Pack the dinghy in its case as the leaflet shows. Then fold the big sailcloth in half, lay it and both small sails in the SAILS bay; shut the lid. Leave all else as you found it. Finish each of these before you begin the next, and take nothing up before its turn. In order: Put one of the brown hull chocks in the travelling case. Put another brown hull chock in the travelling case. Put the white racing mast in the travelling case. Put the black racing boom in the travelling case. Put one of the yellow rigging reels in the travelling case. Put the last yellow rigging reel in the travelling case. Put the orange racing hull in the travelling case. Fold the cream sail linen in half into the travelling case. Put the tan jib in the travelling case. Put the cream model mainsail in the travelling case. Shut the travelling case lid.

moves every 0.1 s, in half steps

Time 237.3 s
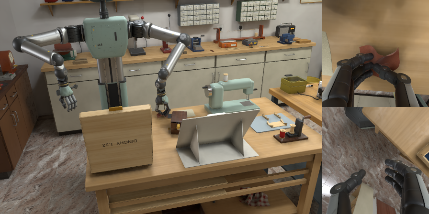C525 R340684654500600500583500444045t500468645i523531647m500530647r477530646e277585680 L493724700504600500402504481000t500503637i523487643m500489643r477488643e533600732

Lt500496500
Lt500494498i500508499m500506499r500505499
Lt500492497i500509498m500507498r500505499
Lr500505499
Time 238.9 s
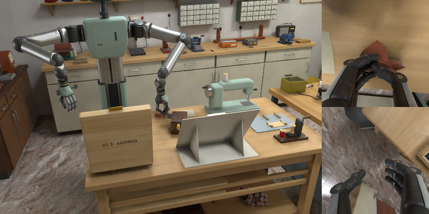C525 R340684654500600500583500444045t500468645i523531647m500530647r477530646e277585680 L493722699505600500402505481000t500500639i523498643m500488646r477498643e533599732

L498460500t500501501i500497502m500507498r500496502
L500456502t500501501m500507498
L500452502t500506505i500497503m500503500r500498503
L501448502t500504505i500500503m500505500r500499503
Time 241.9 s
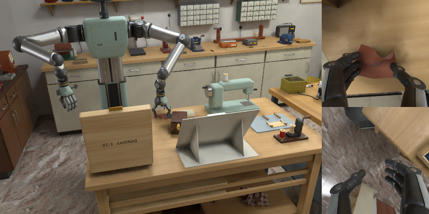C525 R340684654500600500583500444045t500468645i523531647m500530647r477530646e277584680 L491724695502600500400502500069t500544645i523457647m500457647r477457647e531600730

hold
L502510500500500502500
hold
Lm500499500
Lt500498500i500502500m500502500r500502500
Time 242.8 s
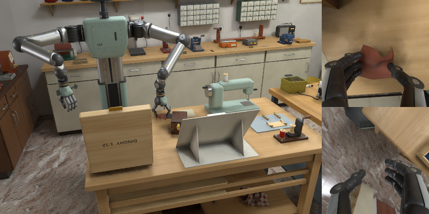C525 R340684654500600500583500444045t500468645i523531647m500530647r477530646e277585680 L491724695502600500400502500052t500533643i523464646m500464646r477462646e531600730

Lt500474494i500515498m500516498r500517498
Lt500483496i500512499m500513499r500514499
Lt500513504i500497502m500497502r500498502
L497502503t500516506i500495503m500495503r500496503
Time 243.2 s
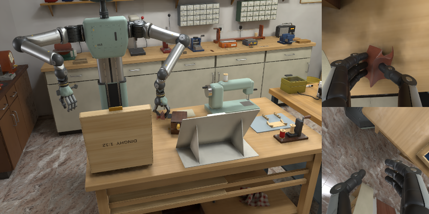C525 R340684654500600500583500444045t500468645i523531647m500530647r477530646e277585680 L491724695503600500400503501028t500520642i523474645m500474645r477474645e531601729

Lt500516505i500492503m500492503r500493503
Lt500507502i500497502m500496502r500497502
Lt500505502r500498502
Lt500501501i500501500m500501500r500500501
Lt500498500i500503499m500502499r500502499
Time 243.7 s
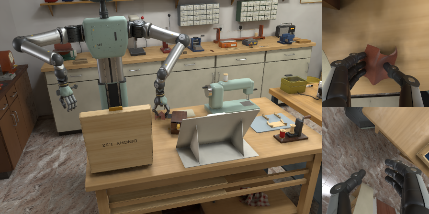C525 R340684654500600500583500444045t500468645i523531647m500530647r477530646e277585680 L491724695503600500400503501039t500528644i523471647m500471647r477471647e531600729

L501506504500498498500t500489497i500508498m500507498r500507498
Lt500480494i500512497m500512497r500512497
Lt500477492i500513497m500513497r500513497
Lt500481493i500512497m500512497r500511497
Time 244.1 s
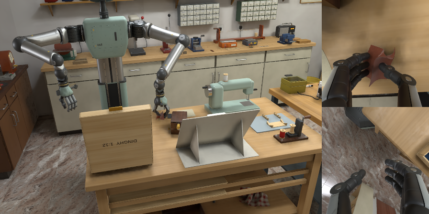C525 R340684654500600500583500444045t500468645i523531647m500530647r477530646e277585680 L491724695504600500400504500015t500513640i523481645m500481644r477481644e531601729

Lt500487495i500510498m500510498r500510498
Lt500491498i500508499m500508499r500508499
Li500506499m500507499
Lt500493499i500505500m500508499r500505500
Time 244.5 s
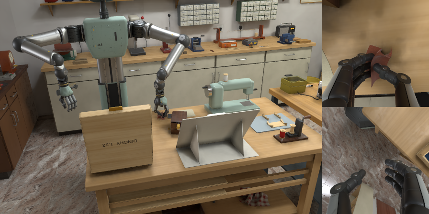C525 R340684654500600500583500444045t500468645i523531647m500530647r477530646e277585681 L491724695504600500400504500000t500504637i523489643m500486644r477489643e531601729

Lt500493498i500505499m500509498r500505499
Lt500491497i500506499m500510498r500506499
Lt500490496i500507498m500511497r500506498
L501502502500500498500m500512497r500506499
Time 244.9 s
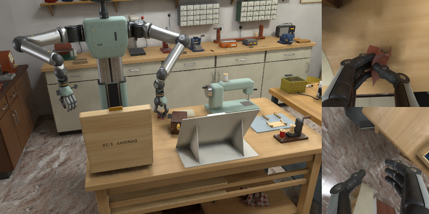C525 R340684654500600500583500444045t500468645i523531647m500530647r477530646e277585680 L491724695504600500400504500000t500503639i523492644m500486645r477492643e531601729

Lt500489495i500507498m500513496r500506498
Lr500507498
Lt500488494i500507497m500514495
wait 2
L501490502t500492497i500504499m500512497r500504499
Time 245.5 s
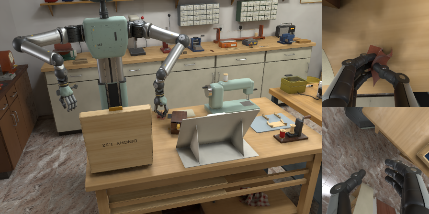C525 R340684654500600500583500444045t500468645i523531647m500530647r477530646e277585680 L491724695505600500400505500000t500503639i523494644m500486646r477493644e531601728

L500474502t500496499i500502500m500510498r500502500
L498464501t500498500i500499501m500509498r500500501
L500458502t500499500
L500454502t500499500e507472504
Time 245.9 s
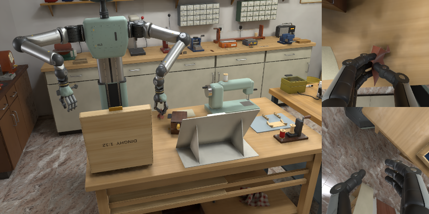C525 R340684654500600500583500444045t500468645i523531647m500530647r477530646e277585680 L490717695505600500400505500000t500504641i523494645m500486647r477493645e532597730

L500450502t500500501m500507498r500501500
L500448502m500506498r500500499
L501452502t500500501i500499500r500500499
L500470500r500501500
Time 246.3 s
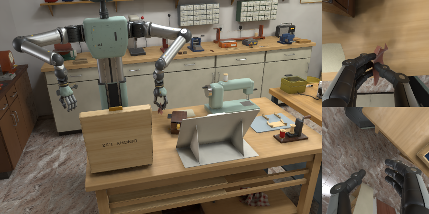C525 R340684654500600500583500444045t500468645i523531647m500530647r477530646e277585681 L490707695505600500400505500001t500506642i523493645m500488647r477493645e534591733

L500490502r500500501
Lt500499500
hold
hold
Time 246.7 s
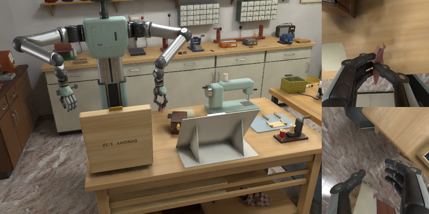C525 R340684654500600500583500444045t500468645i523531647m500530647r477530646e277585680 L490705695504600500400504500001t500507643i523492645m500488647r477492646e534591733

hold
hold
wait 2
Lt500499500
B500499499
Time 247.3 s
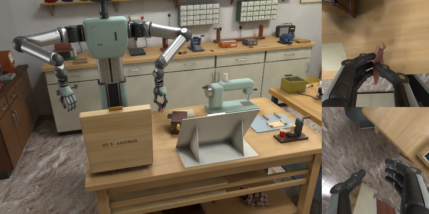C525 R340684654500600500583500444045t500468645i523531647m500530647r477530646e277585681 L490705695505600500400505500001t500507643i523492645m500488647r477492646e534591733

B500498498
B501497496
B501496494
B501494492
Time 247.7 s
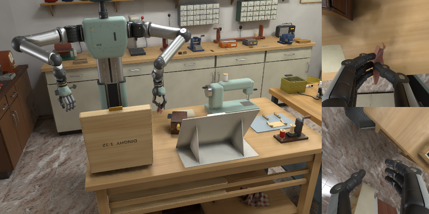C525 R337684654499600500582500443045t500468645i523531647m500530647r477530646e275585681 L488705693504600500400504501001t500507643i523492645m500488647r477492646e533591731

B501493491
B502492490
B502492489
B502491488
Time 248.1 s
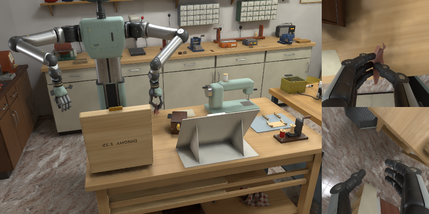C525 R331684655500600500581500441045t500468645i523531647m500530647r477530646e269585684 L483705689505600500400505504001t500507643i523492645m500488647r477492646e528591725

B502490487
B502490487
B502490487
B502490487
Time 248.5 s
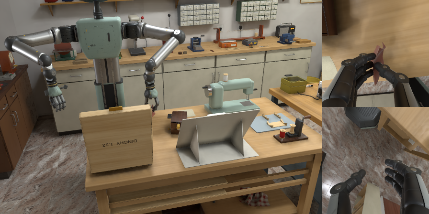C525 R321684656500600500578500437045t500468645i523531647m500530647r477530646e262585687 L474705683505600500400505508001t500507643i523492645m500488647r477492646e522591718

B502490487
B502491488
B501491489
B501492490
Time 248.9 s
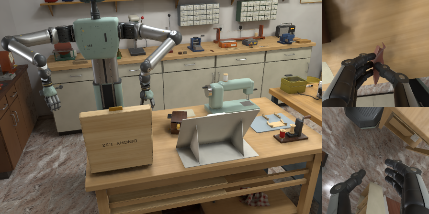C525 R313684657500600500575500434045t500468645i523531647m500530647r477530646e255585690 L467705679505600500401505512001t500507643i523492645m500488647r477492646e516591712

B501493491
B501494492
B501495493
B501497495
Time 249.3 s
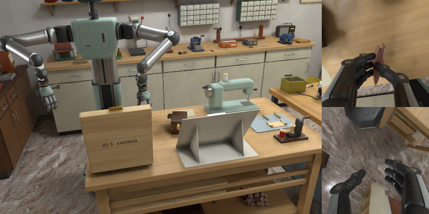C525 R308684658500600500574500433045t500468645i523531647m500530647r477530646e250585693 L463705677505600500401505514001t500507643i523492645m500488647r477492646e512591708

B501498497
hold
hold
hold
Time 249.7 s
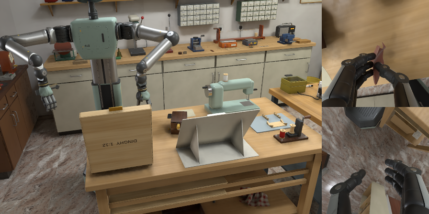C525 R307684658500600500574500432045t500468645i523531647m500530647r477530646e249585693 L462705676505600500401505515001t500507643i523492645m500488647r477492646e511591707

hold
hold
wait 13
L500460500
L497424492498500500500
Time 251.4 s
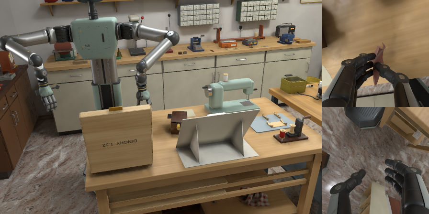C525 R307684658500600500574500432045t500468645i523531647m500530647r477530646e249585693 L462704676505600500401505515001t500507643i523492645m500488647r477492646e512590708

L487426465492498499500
L479446436486496499500
L471470415482494498500
L466488403480492500500e462492447
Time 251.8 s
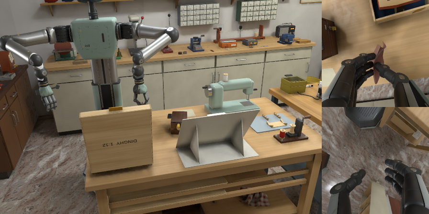C525 R307684658500600500574500432045t500468645i523531647m500530647r477530646e249585693 L459690665505600492401506512001t500507643i523492645m500488647r477492646e510585704

L466496401480494500500e462496447
L466494401478494500500
L466496403478494500500
L468498403478494500500
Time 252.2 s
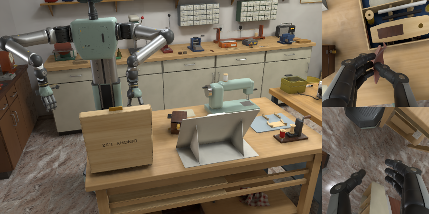C525 R307684658500600500574500432045t500468645i523531647m500530647r477530646e249585693 L452689642506597477400507506001t500507643i523492645m500488647r477492646e502585693

L466498401478492502500
L466500401478492502500
L466500401478494502500
L468500403478494502500
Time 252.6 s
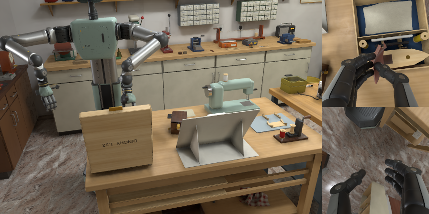C525 R307684658500600500574500432045t500468645i523531647m500530647r477530646e249585693 L444689619507592462400507499001t500507643i523492645m500488647r477492646e492589684

L468498401478494502500
L468500403478494502500
L468502401476494502500e445520467
L468504403478496502500e440522469
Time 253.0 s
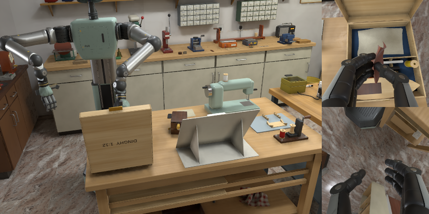C525 R307684658500600500574500432045t500468645i523531647m500530647r477530646e249585694 L436690594508584446400505493001t500507643i523492645m500488647r477492646e481593676

L468504403478496504500e436524471
L470508405478494504500
L475524418480496502500
L480542432482496502500
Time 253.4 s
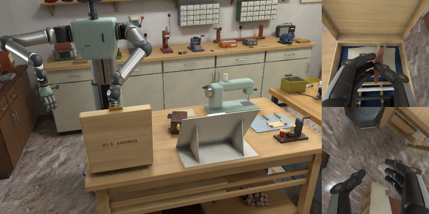C525 R307684658500600500574500432045t500468645i523531647m500530647r477530646e249585694 L429692572508575435401501489001t500507643i523492645m500488647r477492646e466599671

L489558463
L497568492
L503562506
L503554508
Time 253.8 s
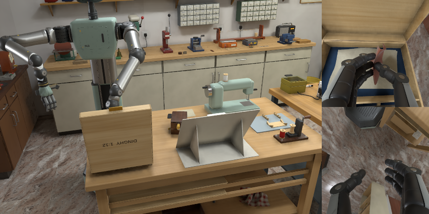C525 R307684658500600500574500432045t500468645i523531647m500530647r477530646e249585694 L428706567509572431401500488001t500507643i523492645m500488647r477492646e455610671

L501548508
L501546508
L499526506
L502506504
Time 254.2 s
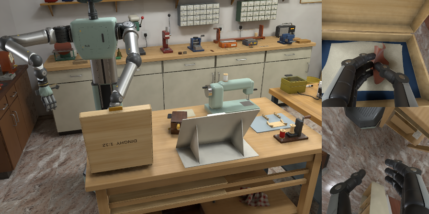C525 R307684658500600500574500432045t500468645i523531647m500530647r477530646e249585694 L427715568508572431401500488001t500507643i523492645m500488647r477492646e450616672

hold
hold
hold
hold
L504498504
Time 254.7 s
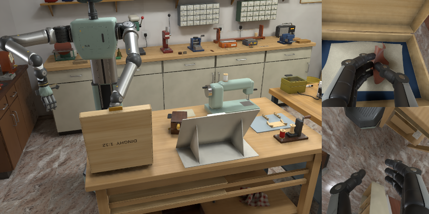C525 R307684658500600500574500432045t500468645i523531647m500530647r477530646e249585694 L427715568508572431401500488001t500507643i523492645m500488647r477492646e450616672

hold
L504498502
hold
hold
L500498504500500502500i500501501m500504499
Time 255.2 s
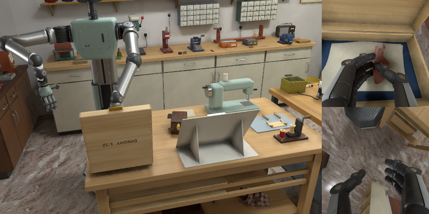C525 R307684658500600500574500432045t500468645i523531647m500530647r477530646e249585694 L428715568508572431401500488001t500507643i523492645m500488647r477492646e450616672

L499494506t500501500i500500501m500503499
L501480514t500506501i500496501m500499499r500496500
L500464522t500512502i500490501m500493500r500490501
L500458524t500516501i500487500m500489500r500487500
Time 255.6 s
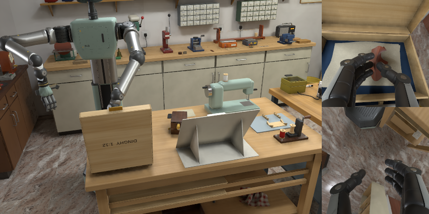C525 R307684658500600500574500432045t500468645i523531647m500530647r477530646e249585694 L427711570508572431401500488006t500511644i523489646m500488646r477489646e456613672

L498458526t500516501i500486500m500487500r500486500
L500458526t500515500i500487500m500487500r500487500
L500458524t500514500i500487500m500487500r500487500
L498460526t500513500i500487500m500488500r500487500
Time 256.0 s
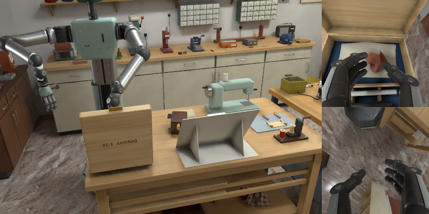C525 R307684658500600500574500432045t500468645i523531647m500530647r477530646e249585694 L427702576508572431401500488041t500530645i523471647m500471647r477471646e464606672

L498462524t500513500i500488500m500488500r500488500
L501476514498500500500t500513500i500488500m500488500r500488500
Lt500512500i500489500m500489500r500489500
Lm500492500
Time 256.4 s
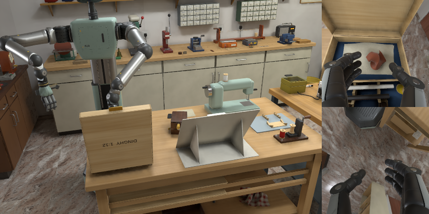C525 R307684658500600500574500432045t500468645i523531647m500530647r477530646e249585694 L427698578508572431401500488065t500542645i523459647m500459647r477459647e468602672

hold
hold
hold
L509470511500500502500t500503500i500497500m500497500r500497500
L516446519501496506500t500505500i500495500m500495500r500495500
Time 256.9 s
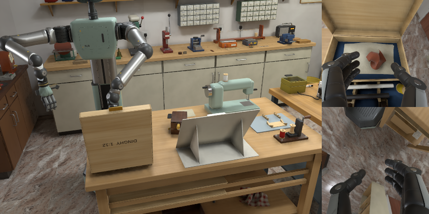C525 R307684658500600500574500432045t500468645i523531647m500530647r477530646e249585694 L427696579508572431401499488075t500547645i523455647m500454647r477455646e470601673

L522452524502480518500t500505500i500495500r500495500
L524476530505466531500
L529488533505460537500
L533494537505460537500
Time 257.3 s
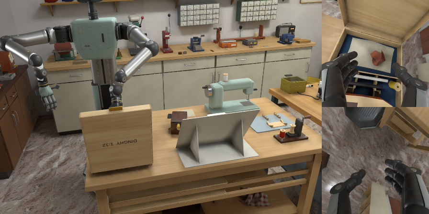C525 R307684658500600500574500432045t500468645i523531647m500530647r477530646e249585694 L432689585508575434408480467083t500551645i523450647m500450647r477450646e480600677

L537496543505458537500
L536496545507458537500
L537496543507458535500
L535498541505456533500
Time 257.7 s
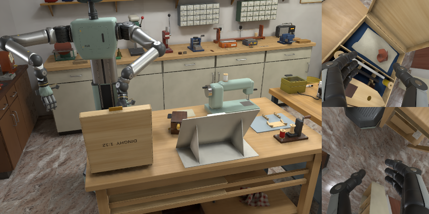C525 R307684658500600500574500432045t500468645i523531647m500530647r477530646e249585694 L440689595506580440432460439083t500551645i523450647m500450647r477450646e489603685

L535498541505456533500
L537498543505454533500
L536498545507454533500
L535498543507456531500
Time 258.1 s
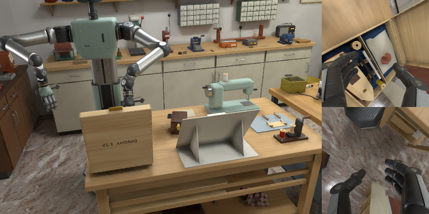C525 R307684658500600500574500432045t500468645i523531647m500530647r477530646e249585693 L447689604506584446469450419083t500551645i523450647m500450647r477450646e497605692

L535498543506454529500
L537498543506452529500
L537498543508452529500
L535498543508452529500
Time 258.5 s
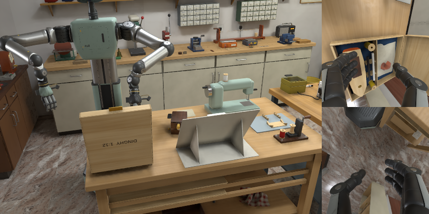C525 R307684658500600500574500432045t500468645i523531647m500530647r477530646e249585693 L455689614505587452511451413083t500551645i523450647m500450647r477450646e503606700

L535498543506452527500
L535498543508452525500
L535498543508452525500
L535500543508450525500
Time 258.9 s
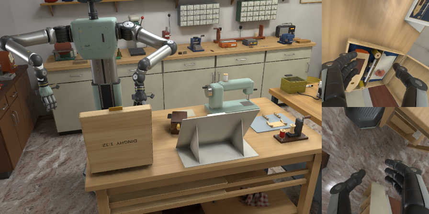C525 R307684658500600500574500432045t500468645i523531647m500530647r477530646e249585693 L463689623504591458551462423084t500551645i523450647m500450647r477450646e508606707

L537498543506448523500
L535498543506450523500
L535498543508450521500
L533498543508450521500
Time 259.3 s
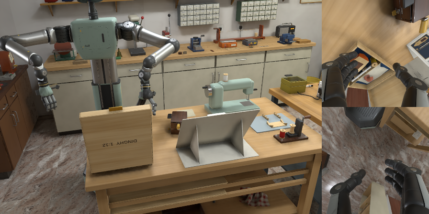C525 R307684658500600500574500432045t500468645i523531647m500530647r477530646e249585693 L470689632504593464582477448084t500551645i523450647m500450647r477450646e513604714

L535498543508448519500
L535498543508448519500
L535498543506448519500e516484529
L535498543507448517500e514484527
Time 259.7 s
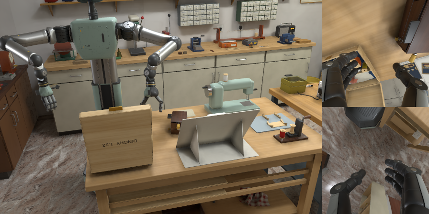C525 R307684658500600500574500432045t500468645i523531647m500530647r477530646e249585693 L478688642503596471598492484084t500551645i523450647m500450647r477450646e516601722

L535498543509448515500e512488525
L535498543509448515500e512484525
L535500543509448515500
L535498543509446513500
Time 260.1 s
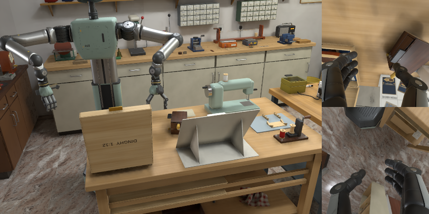C525 R307684658500600500574500432045t500468645i523531647m500530647r477530646e249585693 L486688651502598478597503524084t500551645i523450647m500450647r477450646e519598728

L534498545509446513500
L535498543507446511500
L535500543507446509500
L533498543509446509500
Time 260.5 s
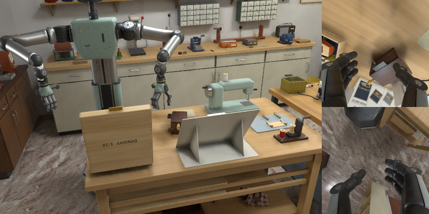C525 R307684658500600500574500432045t500468645i523531647m500530647r477530646e249585693 L494689661502599485578508562084t500551645i523450647m500450647r477450646e521594735

L533498543509446509500
L535498543507446509500
L535498543507446507500
L533498543510446505500
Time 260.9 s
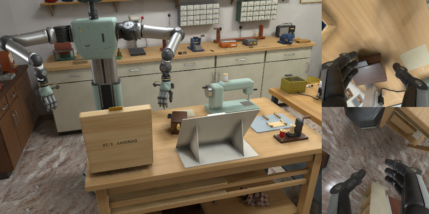C525 R307684658500600500574500432045t500468645i523531647m500530647r477530646e249585693 L500688669501600491550508586084t500551645i523450647m500450647r477450646e523591741

L533500541510446505500
L531502539510446505500
L527510536508454503500
L525518534506462501500
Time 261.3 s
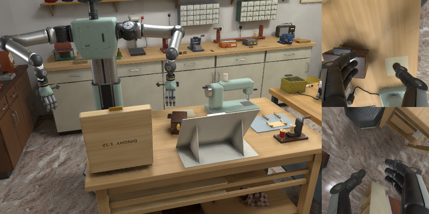C525 R307684658500600500574500432045t500468645i523531647m500530647r477530646e249585693 L508690679500600499507501600084t500551645i523450647m500450647r477450646e524588745

L514512521504478500500
hold
L500498502
hold
hold
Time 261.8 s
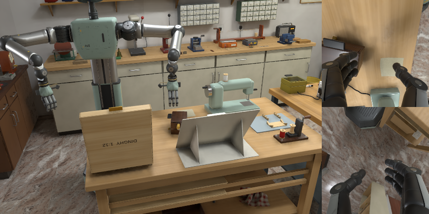C525 R307684658500600500574500432045t500468645i523531647m500530647r477530646e249585693 L510691681500600501498499600084t500551645i523450647m500450647r477450646e524588745

hold
L496498504
hold
hold
hold
